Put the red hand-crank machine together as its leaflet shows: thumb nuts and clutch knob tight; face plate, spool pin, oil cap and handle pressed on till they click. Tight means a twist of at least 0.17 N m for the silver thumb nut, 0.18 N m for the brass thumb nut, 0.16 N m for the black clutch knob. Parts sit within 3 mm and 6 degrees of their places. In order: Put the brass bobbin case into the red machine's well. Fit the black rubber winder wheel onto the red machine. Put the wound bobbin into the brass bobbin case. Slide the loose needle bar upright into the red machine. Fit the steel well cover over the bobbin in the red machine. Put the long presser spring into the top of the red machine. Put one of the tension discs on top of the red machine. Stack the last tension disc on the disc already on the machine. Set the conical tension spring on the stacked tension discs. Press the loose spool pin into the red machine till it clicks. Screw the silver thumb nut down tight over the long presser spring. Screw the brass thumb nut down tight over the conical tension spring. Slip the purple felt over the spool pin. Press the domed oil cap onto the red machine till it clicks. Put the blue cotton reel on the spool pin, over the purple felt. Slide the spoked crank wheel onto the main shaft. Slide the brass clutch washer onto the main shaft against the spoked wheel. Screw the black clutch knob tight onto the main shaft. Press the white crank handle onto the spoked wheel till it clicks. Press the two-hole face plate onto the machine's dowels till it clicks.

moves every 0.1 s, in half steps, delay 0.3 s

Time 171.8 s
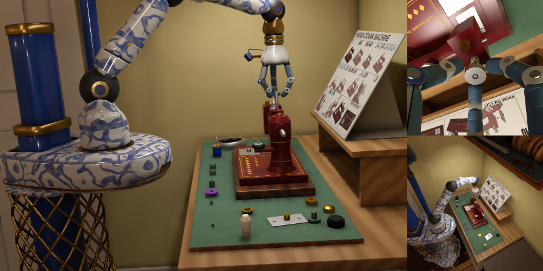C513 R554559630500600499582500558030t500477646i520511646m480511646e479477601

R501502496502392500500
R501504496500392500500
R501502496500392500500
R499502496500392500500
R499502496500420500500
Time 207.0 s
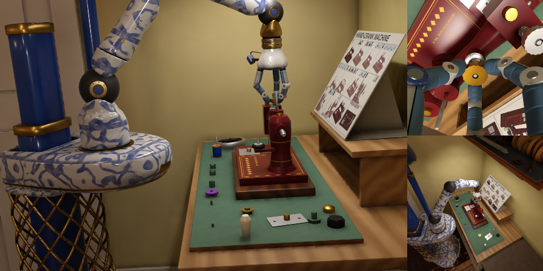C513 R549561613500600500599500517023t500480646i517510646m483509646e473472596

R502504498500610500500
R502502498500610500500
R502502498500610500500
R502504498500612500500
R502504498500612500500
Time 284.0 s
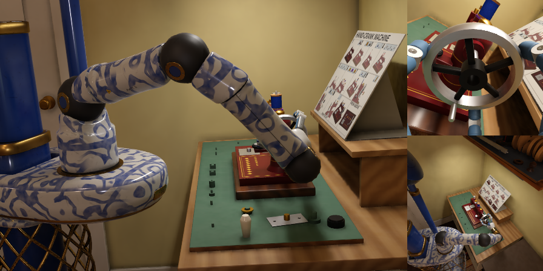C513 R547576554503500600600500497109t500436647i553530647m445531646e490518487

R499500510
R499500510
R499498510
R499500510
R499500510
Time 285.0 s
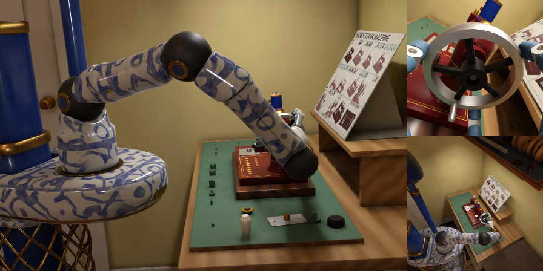C513 R547576560503500600600500497109t500436647i553530647m445531646e491517489

R499500510
R501500510
R501500510
R499500510
R499500508
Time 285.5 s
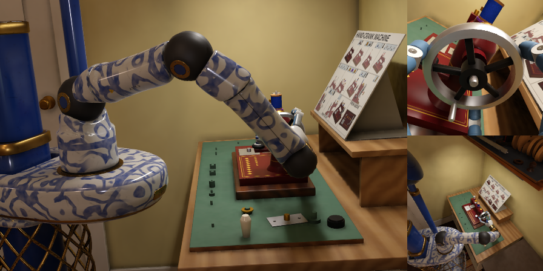C513 R547577563503500600600500497109t500436647i553530647m445531646e492517490

hold
hold
hold
hold
Rt499523499i473483497m532483497
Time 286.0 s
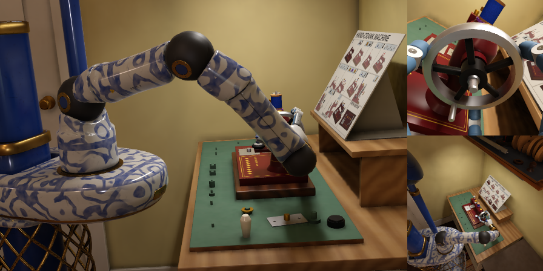C513 R548577565503500600600500497109t500436647i553530647m445531646e492517491

Rt500508501i491494501m511494501
Rt500499500i501500500m499500500
Rt500499500i501501500m499501500
Rt500499500i502501500m499501500
Rt500498500i502501500m500501500
Rt500494500i505503500m497503501
Rt500496500i505503500m496503501
Rt500498500m497502501
Rt500501500m501500500
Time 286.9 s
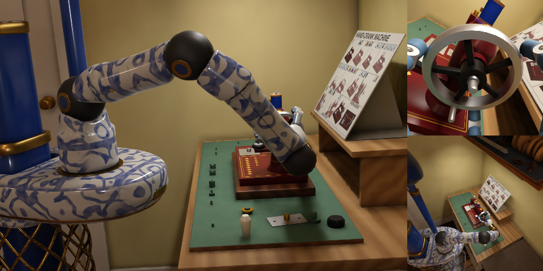C513 R548576565503500600600500497116t500433647i555532647m441533646e492517491

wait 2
R499502480
R498502460
R497502450
R498502456
R500504472
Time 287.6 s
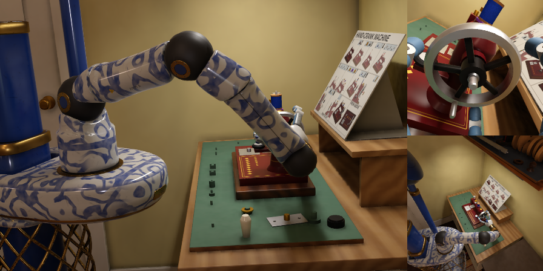C513 R547576562503500600600500497123t500430647i559534647m440535647e492517490

hold
R500502500
hold
R496500499496500501500t500503500i499500500m502499500
R477500493479500497500t500509500i494497500m507496500
R456500488461500493500t500512500i491495500m510495500
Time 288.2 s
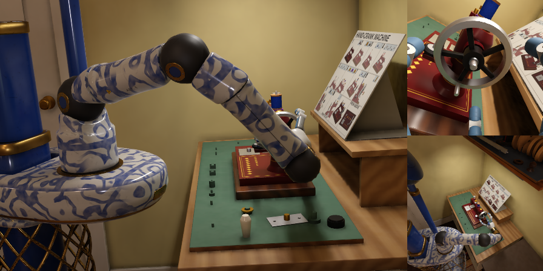C513 R547576554503500600600500497123t500430647i559534647m440535647e490518487

R441502482447498493500i491495500m510495500
R438506476441496494500t500506500i491495500m510494500
R440508474436494493500t500504500i491495500m510494500
R444514473436494493500t500504500i491494500m510494500
R451520470437492495500t500506500i491494500m510494500
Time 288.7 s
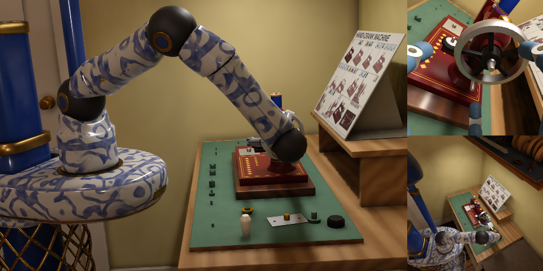C513 R539577552503524597600496497103t500441647i552530647m449530647e484501490

R457528468437492497500t500508500i490494500m510494500
R465536465437492497500t500508500i489494500m511494500
R470544462435490497500t500510500i489494500m511494500
R476550461435490499500t500512500i490494500m505497500
R481554464435490499500t500512500i494497500m505497500
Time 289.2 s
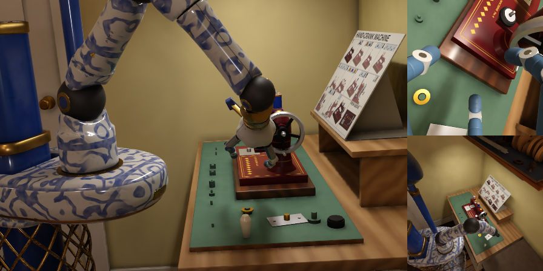C513 R525583543502572570599491506076t500449647i538522647m463521647e471476506

R486560474437490499500t500512500i496498500
R492564487441490500500t500506498i490494496m511493496
R497558496458494500500t500502500i499499500m502499500
R500548500476496499500t500502500i501500500
R500530500488498500500i504502501
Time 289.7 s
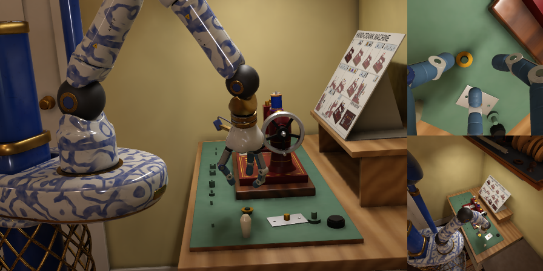C513 R519596532500598521598496519047t500467647i526515647m473516647e470470524

hold
hold
hold
hold
hold
